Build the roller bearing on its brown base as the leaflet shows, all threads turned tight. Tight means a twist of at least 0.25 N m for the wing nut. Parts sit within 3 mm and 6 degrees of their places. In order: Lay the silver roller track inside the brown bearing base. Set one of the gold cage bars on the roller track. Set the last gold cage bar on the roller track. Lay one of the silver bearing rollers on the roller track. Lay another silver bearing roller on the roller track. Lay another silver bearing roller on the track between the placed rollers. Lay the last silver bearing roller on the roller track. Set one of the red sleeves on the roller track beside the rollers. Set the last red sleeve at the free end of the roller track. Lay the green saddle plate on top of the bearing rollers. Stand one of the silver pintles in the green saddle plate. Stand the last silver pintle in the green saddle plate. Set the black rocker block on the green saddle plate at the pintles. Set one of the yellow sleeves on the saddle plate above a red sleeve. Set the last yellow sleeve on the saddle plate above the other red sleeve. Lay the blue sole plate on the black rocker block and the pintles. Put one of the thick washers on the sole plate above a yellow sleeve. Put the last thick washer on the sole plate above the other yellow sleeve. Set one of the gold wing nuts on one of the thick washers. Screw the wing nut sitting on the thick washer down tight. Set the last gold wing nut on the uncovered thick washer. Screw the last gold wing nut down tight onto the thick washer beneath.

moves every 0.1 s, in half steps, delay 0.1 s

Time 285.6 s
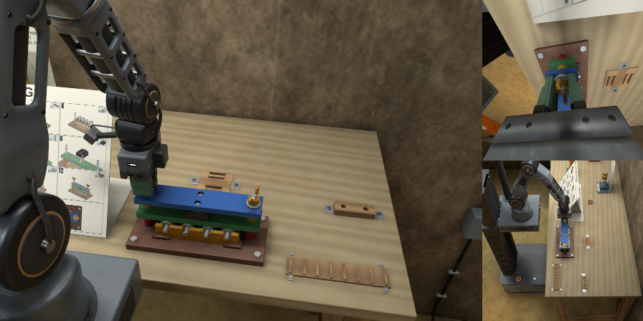C537 R454642408500600501525500597021e440522361

R500500497497484500500
R500500497500462500500
R500500500500436500500
R500500500500414500500
R500500503500404500500
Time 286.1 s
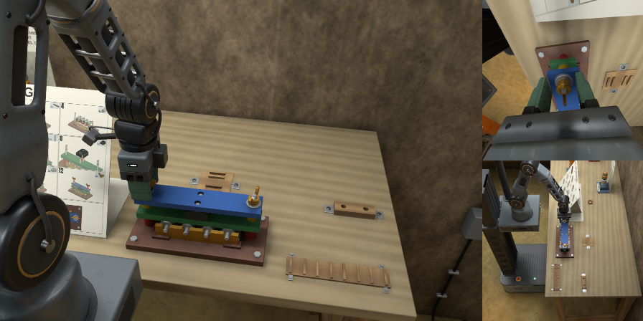C537 R454642407500600500492500600052e440522362

R500498500500402500500
R500498500500400500500
R500500500500400500500
R500500500500402500500
R500500500500402500500
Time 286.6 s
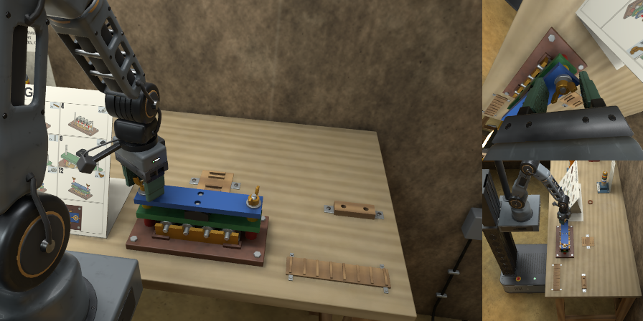C537 R454642407500600500421500561054e440522361

R500500500500402500500
R500500500500402500500
R500500500500402500500
R500500500500402500500
R500500500500402500500
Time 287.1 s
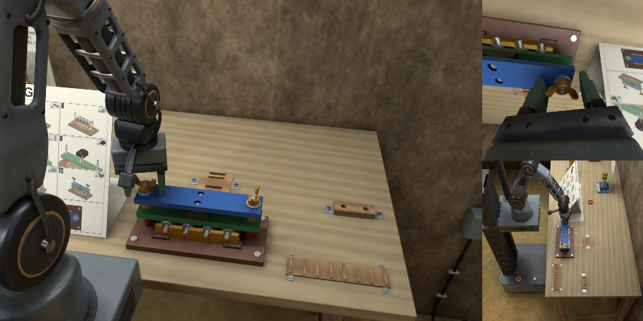C537 R454642407500600500406500465054e440522361

R500500500500400500500
R500498500500400500500
R500498500500408500500
R501500501500442500500
hold
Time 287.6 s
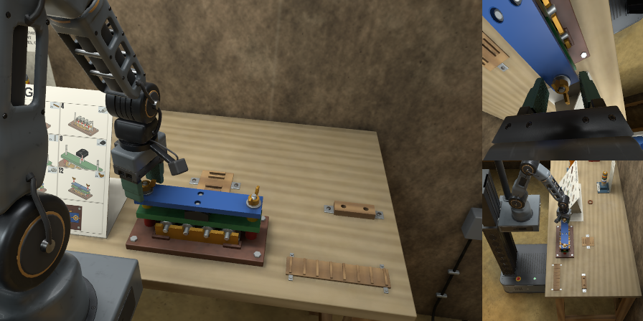C537 R454642407500600500467500406054e440522361

hold
R499500499500500500460
R499500499500500500460
R500500500500502500460
hold
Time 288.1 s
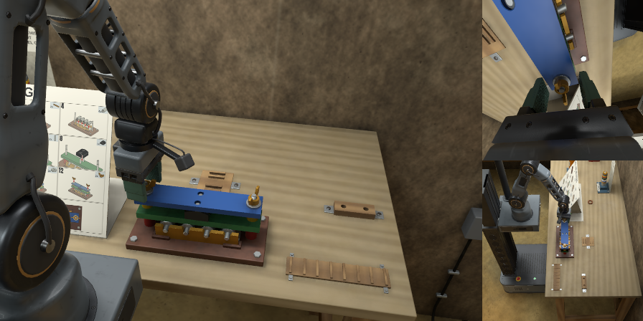C537 R454642407500600500471500404054e440522361

R500500500500500500461
hold
hold
hold
R500500497
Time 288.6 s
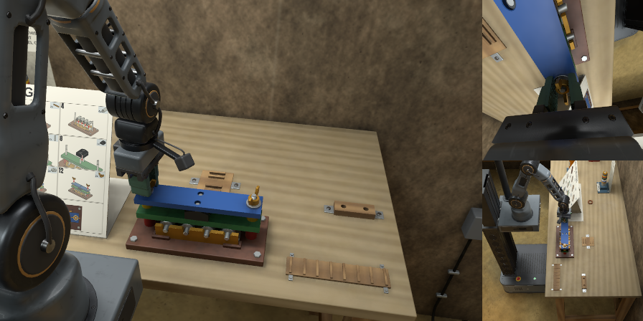C537 R454642408500600500470500405021e440522361

hold
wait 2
R500500497499542499500
R500500497499586499500
R500500497500604500500
R500500497500606500500
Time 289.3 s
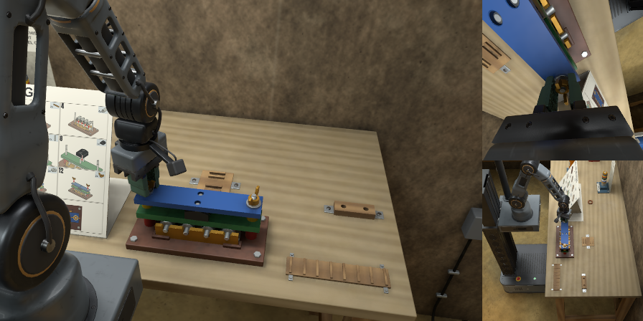C537 R454642408500600500435500424021e440522361

R500500497500606500500
R500500497500606500500
R500500497500606500500
R500500497500606500500
R500500497500608500500
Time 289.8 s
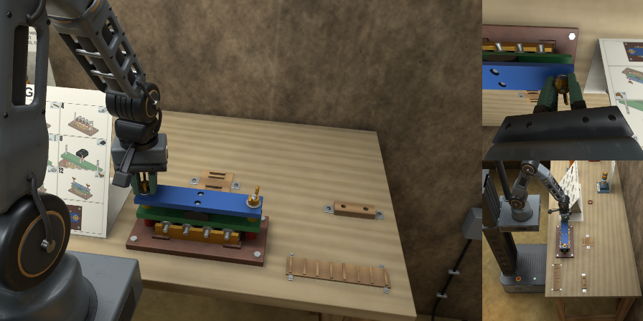C537 R454642408500600500400500502021e440522362

R498500496500608500500
R498500496500606500500
R498500496500606500500
R497500497500606500500
R497500497500606500500
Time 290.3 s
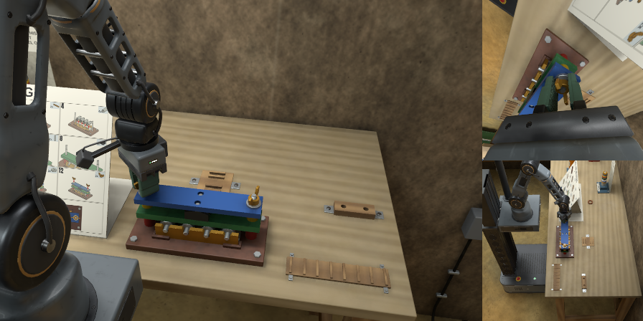C537 R454642408500600500446500584021e440522362

R497500497500606500500
R499500499500600500533
R499500499500560500500
R499500499500514500500
R499500499500484500500
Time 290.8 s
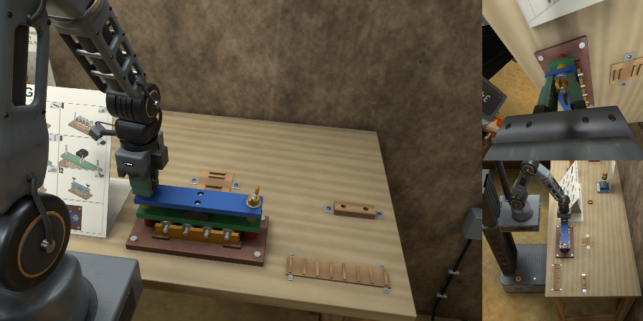C537 R454642408500600500527500596022e440522362

R500500500500464500500
R500500500500436500500
R500500500500414500500
R500498500500404500500
R500498500499402501500
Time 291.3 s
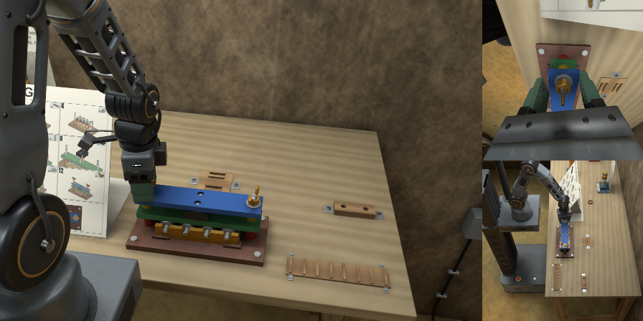C537 R454642407500600500482500598054e440522362

R500500500499400501500
R500500500500402500500
R500500500500402500500
R500500500500402500500
R500500500500400500500
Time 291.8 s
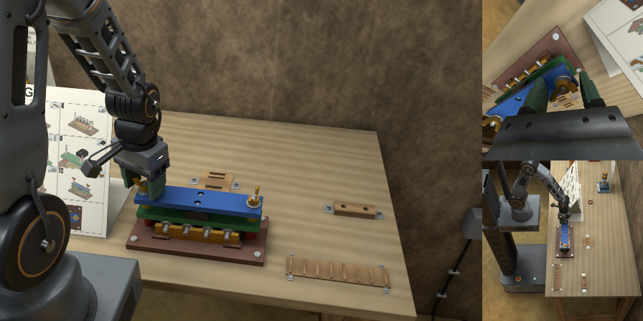C537 R454642407500600500407500537054e440522362

R500500500500400500500
R500500500500402500500
R500500500500402500500
R500500500500402500500
R500498500500402500500
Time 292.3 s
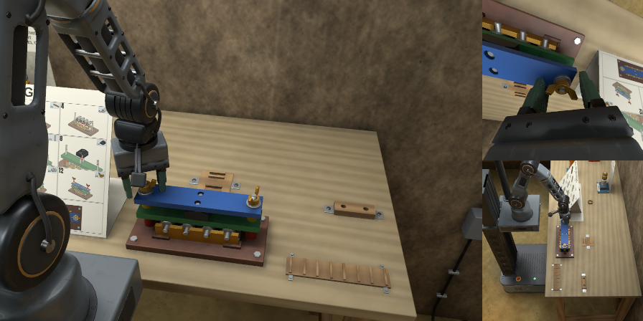C537 R454642407500600500415500448054e440522361

R500500500500402500500
R500500500500408500500
R500500500500442500500
hold
R500500500500498500500
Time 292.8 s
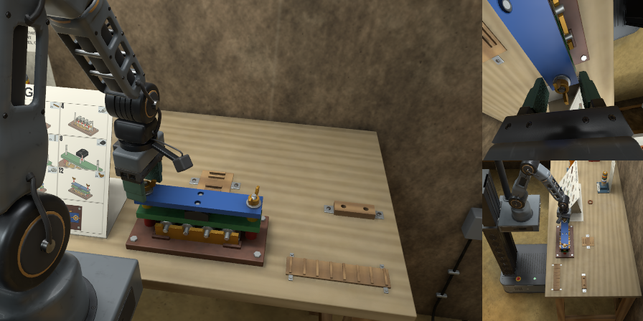C537 R454642407500600500470500405054e440522361

R500500500500500500460
R500500500500500500460
R500500500500500500460
hold
R500500500500500500461
hold
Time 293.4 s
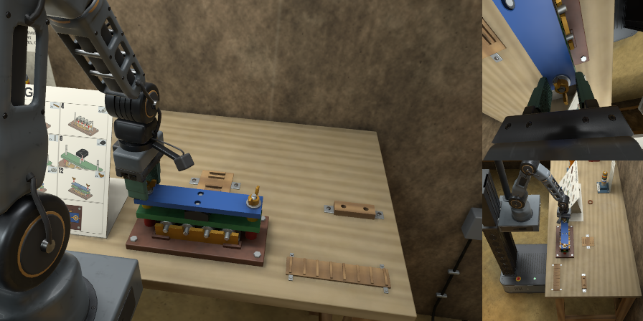C537 R454642407500600500470500404038e440522361

hold
hold
R500500497
hold
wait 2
R500500497499544501500
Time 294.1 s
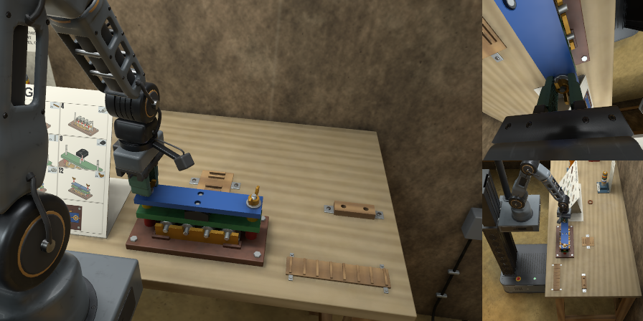C537 R454642408500600501470501405021e440522361

R500500497499588501500
R500500497500604500500
R500500497500606500500
R500500497499606501500
R500500497499606501500
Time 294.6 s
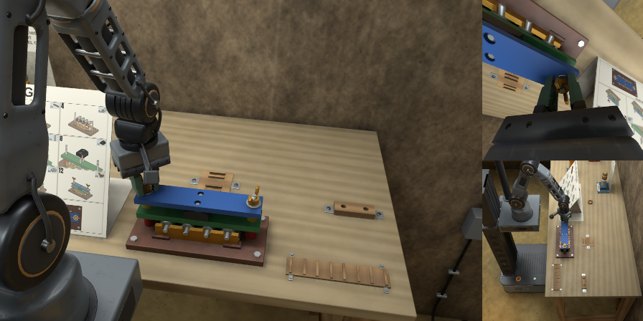C537 R454642408500600500411500455021e440522361

R500500497500606500500
R500500497500606500500
R498500496499608501500
R498500496499608501500
R498500496500606500500
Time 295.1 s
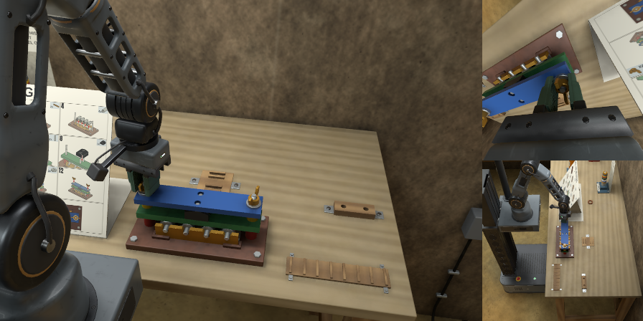C537 R454642408500600500418500558021e440522362

R498500496500606500500
R497500497500606500500
R497500497500606500500
R497500497501606501500
R497500497500600500533
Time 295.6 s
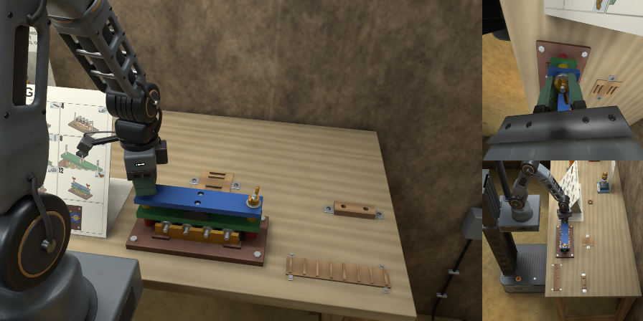C537 R454642408500600500492500600021e440522362

R499500499500560500500
R499500499501514501500
R499500499501484501500
R500500500500464500500
R500500500500436500500
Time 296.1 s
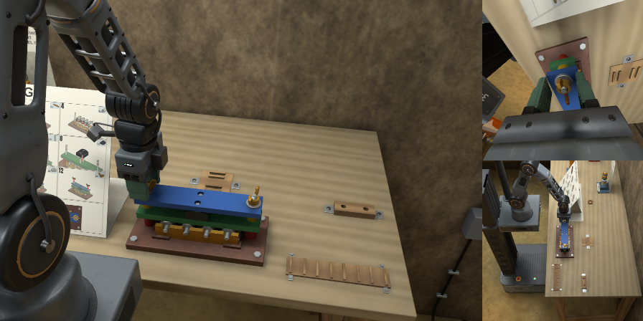C537 R454642407500600500514500599053e440522361

R500500500500414500500
R500500500500404500500
R500498500500402500500
R500498500500402500500
R500500500500400500500
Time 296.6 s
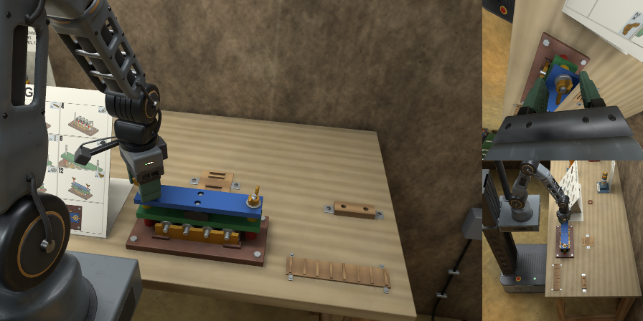C537 R454642407500600500441500581054e440522361

R500500500500400500500
R501500501500402500500
R500500500500402500500
R500500500499402499500
R500500500500402500500
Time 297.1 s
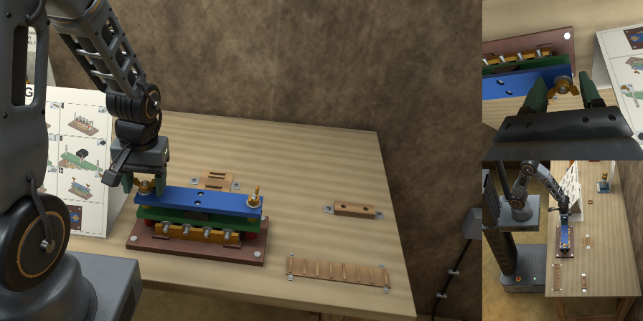C537 R454642407500600500400500491054e440522361

R500500500500402500500
R500500500500402500500
R500500500500400500500
R500500500500400500500
R500500500500408500500
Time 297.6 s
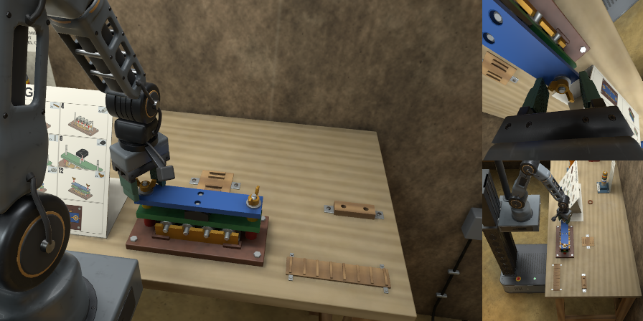C537 R454642407500600500447500415054e440522362

R500500500500444500500
R500500500500480500500
hold
R500500500500500500460
R500498500500500500460
R500498500500500500460
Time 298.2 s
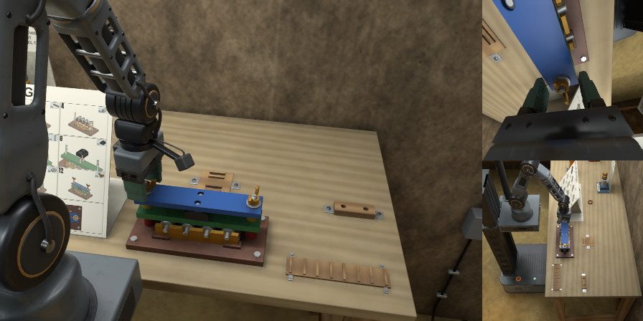C537 R454642407500600500471500404054e440522362

R500500500
R500500500500502500462
hold
R500500500
hold
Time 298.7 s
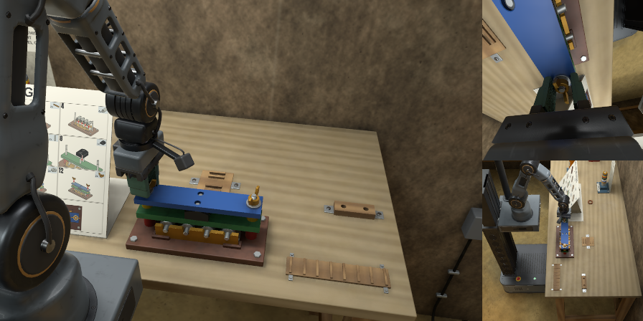C537 R454642408500600500470500405022e440522361

hold
hold
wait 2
R500502497500544500500
R500502497500588500500
R500502497500604500500
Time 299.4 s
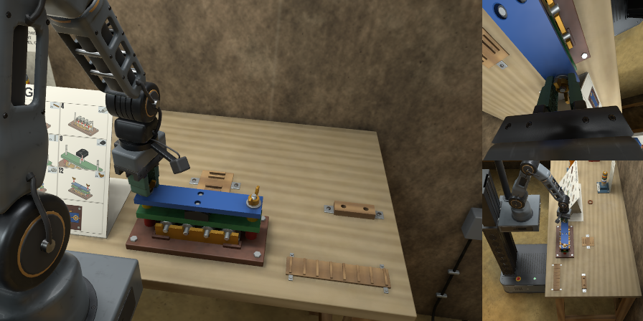C537 R454642408500600500450500413021e440522361

R500502497500606500500
R500502497500606500500
R500502497500606500500
R500502497500606500500
R500502497500606500500
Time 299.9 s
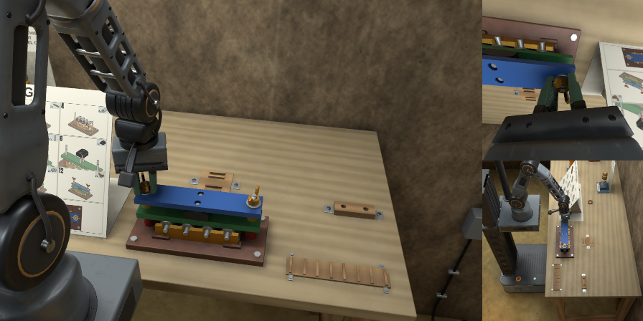C537 R454642408500600500400500493021e440522361

R500502497500606500500
R500502497500606500500
R500502497500606500500
R497502497500606500500
R497502497500606500500
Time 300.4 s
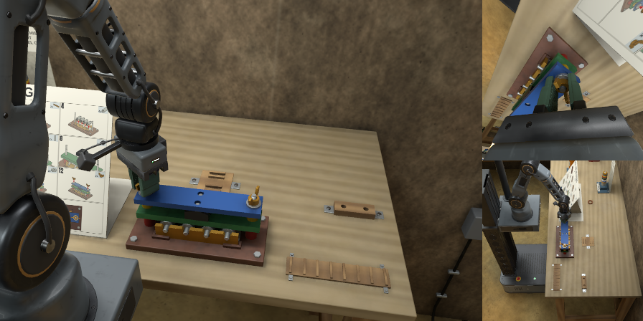C537 R454642408500600500446500584021e440522362

R499502499500606500500
R499502499500606500500
R499502499500598500533
R499502499500560500500
R499500499500516500500
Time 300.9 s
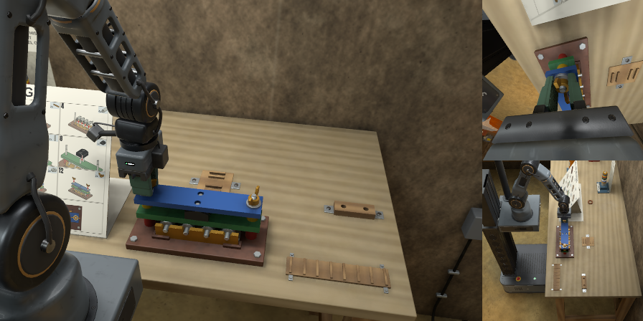C537 R454642408500600500527500596021e440522362

R499500499500484500500
R500500500500462500500
R500500500500436500500
R500500500500414500500
R500500500500404500500
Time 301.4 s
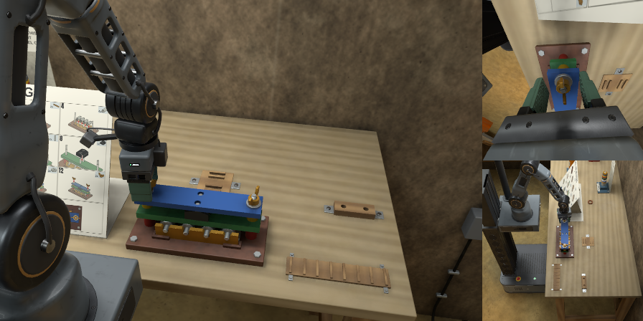C537 R454642407500600500492500600054e440522362

R500500500500402500500
R500500500500400500500
R500500500500400500500
R500500500499402501500
R500500500499402501500
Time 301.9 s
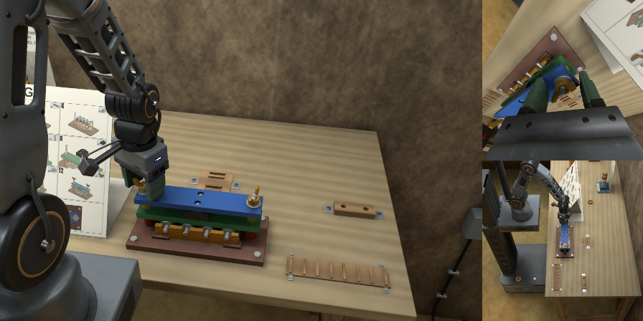C537 R454642407500600500415500553054e440522361

R500500500500402500500
R500498500500402500500
R500498500500402500500
R501500501500402500500
R500500500500402500500
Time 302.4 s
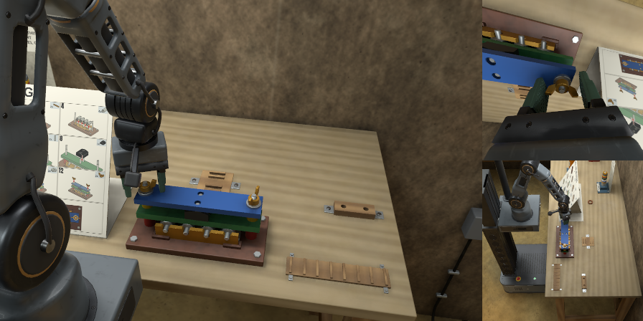C537 R454642407500600500406500465054e440522361

R500500500500400500500
R500500500500400500500
R500500500500408500500
R500500500500442500500
hold
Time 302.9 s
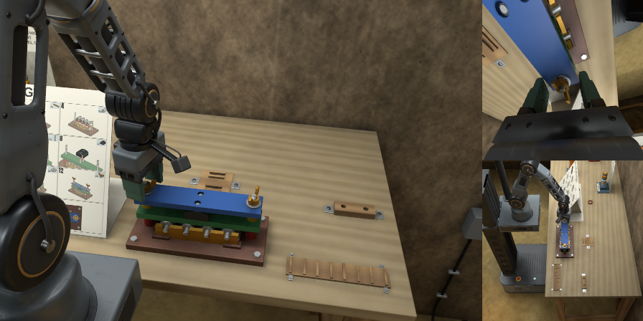C537 R454642407500600500467500406054e440522361

hold
R500500500500500500460
R500500500500500500460
R500500500500500500460
hold
R500500500500500500466
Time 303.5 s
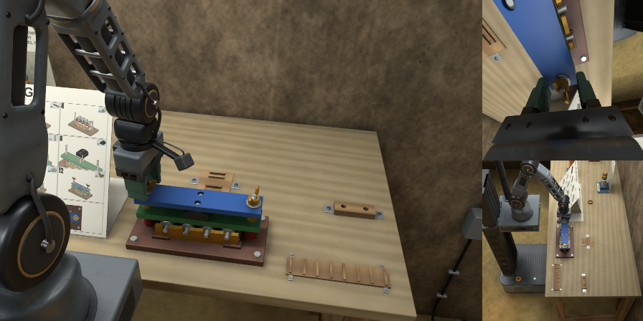C537 R454642407500600500470500404041e440522361

hold
hold
hold
hold
hold
R500500497500544500500
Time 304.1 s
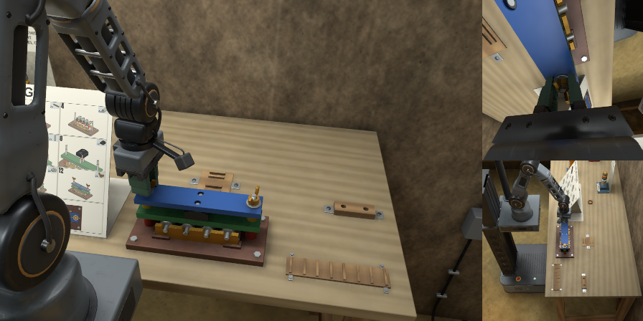C537 R454642408500600500470500404021e440522361

R500500497500588500500
R500500497500606500500
R500500497500608500500
R500500497500606500500
R500500497500606500500
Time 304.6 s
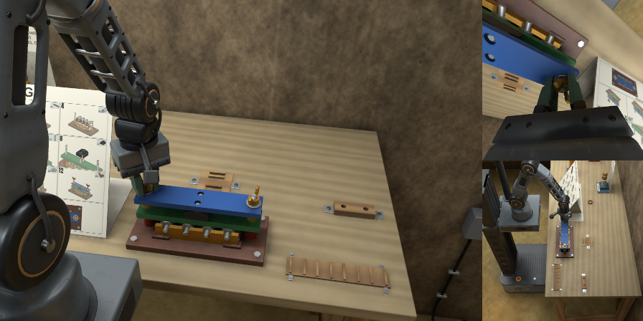C537 R454642408500600500411500455021e440522362

R500500497500606500500
R500500497500606500500
R500500497500608500500
R500500497500608500500
R498500496500606500500
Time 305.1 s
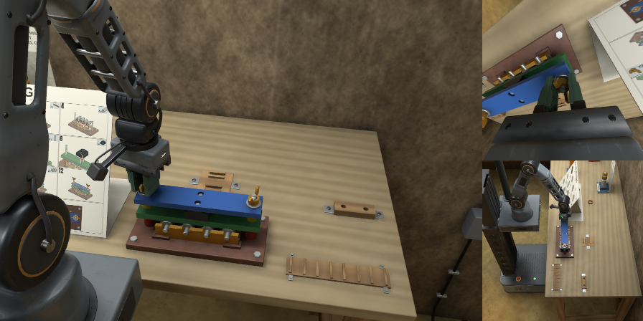C537 R454642408500600500413500549021e440522362

R497500497500606500500
R497500497500606500500
R497500497500606500500
R499500499500606500500
R499500499500598500533
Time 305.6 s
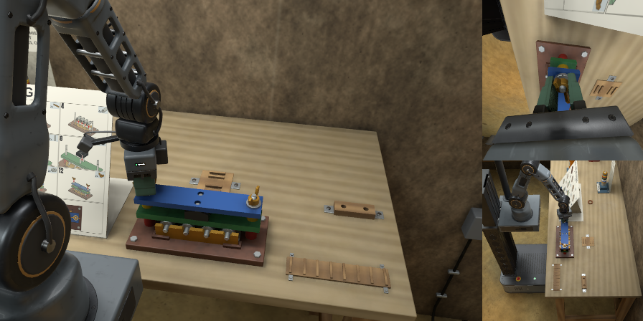C537 R454642408500600500502500600021e440522362

R499500499500560500500
R499500499500516500500
R499500499500484500500
R500500500500464500500
R500500500500438500500
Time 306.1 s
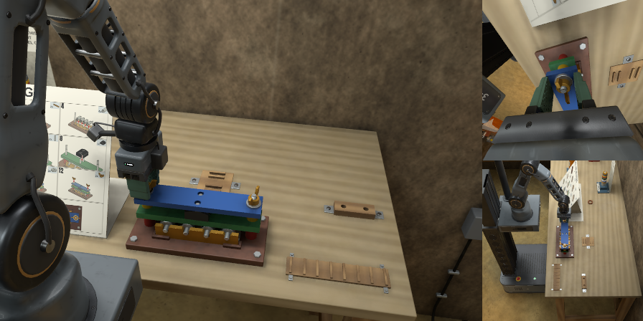C537 R454642407500600500518500598042e440522362

R500500500500414500500
R500500500500404500500
R500500500500402500500
R500500500500400500500
R500498500500400500500
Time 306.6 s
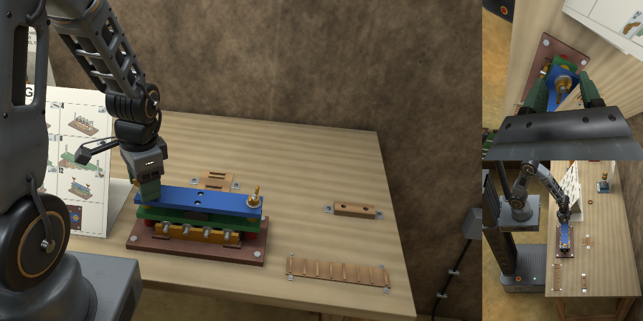C537 R454642407500600500433500574054e440522362

R500498500500402500500
R500500500500402500500
R500500500500402500500
R500500500500400500500
R500500500500402500500
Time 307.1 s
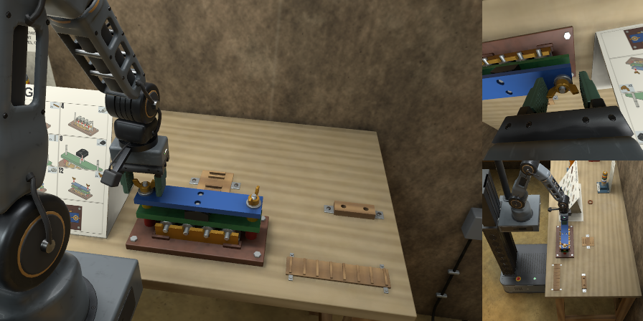C537 R454642407500600500400500501054e440522361

R500500500500402500500
R500500500500402500500
R500500500500402500500
R500500500500400500500
R500500500500408500500
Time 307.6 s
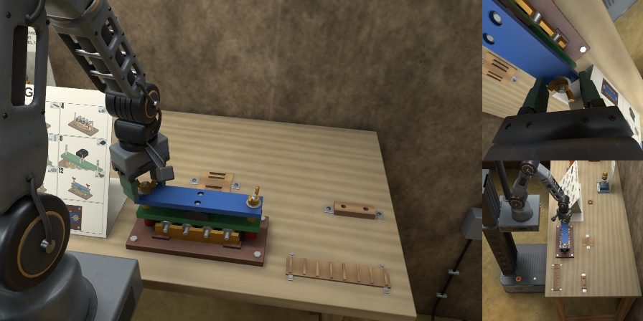C537 R454642407500600500447500415054e440522361

R500500500500442500500
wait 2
R500500500500500500460
R500500500500500500460
R500500500500500500460
hold
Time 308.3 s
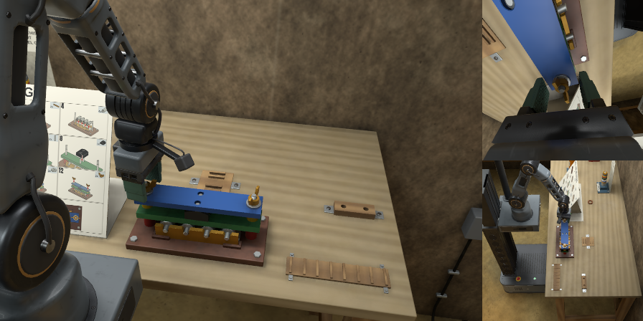C537 R454642407500600500470500404054e440522361

hold
R500498500500500500467
hold
hold
R500502497
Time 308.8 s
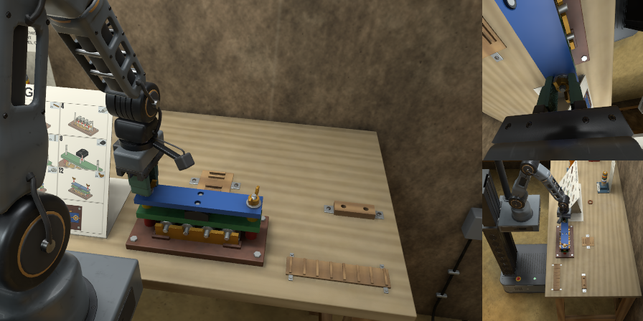C537 R454642408500600500471500404021e440522361

hold
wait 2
R500502497500544500500
R500502497500586500500
R500502497500602500500
R500502497500606500500
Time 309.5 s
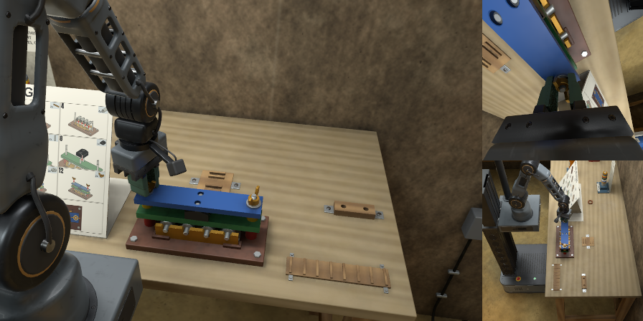C537 R454642408500600501443500418021e440522361

R500502497500608500500
R500502497499606501500
R500502497499606501500
R500502497500606500500
R498502496500606500500
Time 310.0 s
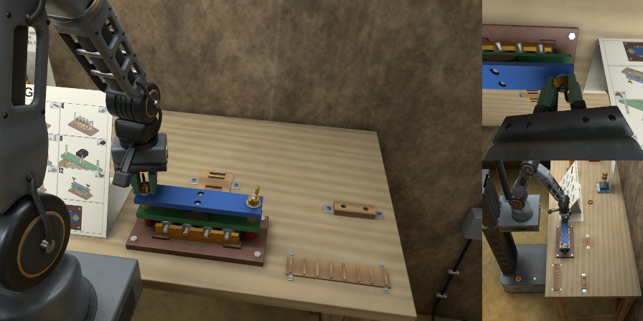C537 R454642408500600500400500502021e440522361

R498502496499608501500
R498502496499608501500
R498502496499606501500
R497502497500606500500
R497502497500606500500
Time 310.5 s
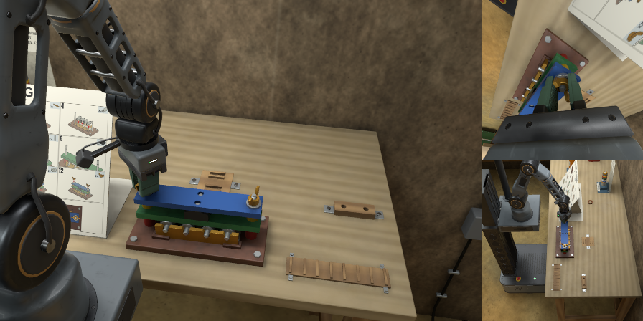C537 R454642408500600500446500584021e440522361

R497502497499608501500
R497502497499600501533
R497502497500560500500
R499502499500514500500
R499502499499482501500
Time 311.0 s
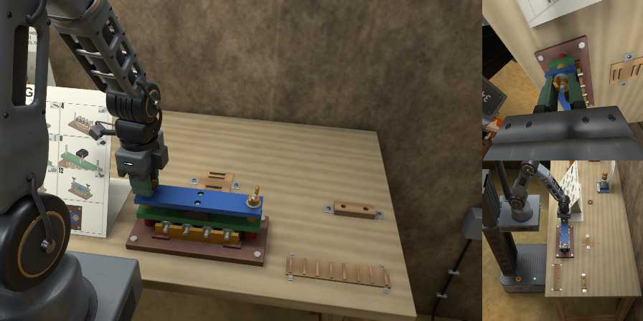C537 R454642408500600500527500596021e440522362

R499502499499464501500
R500500500500438500500
R500498500501414501500
R500498500501404501500
R500500500500400500500
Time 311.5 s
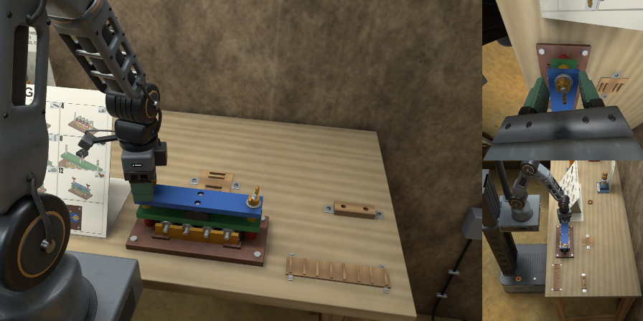C537 R454642407500600500483500599054e440522362

R500500500500400500500
R500500500500402500500
R500500500500402500500
R500500500500402500500
R500500500500400500500
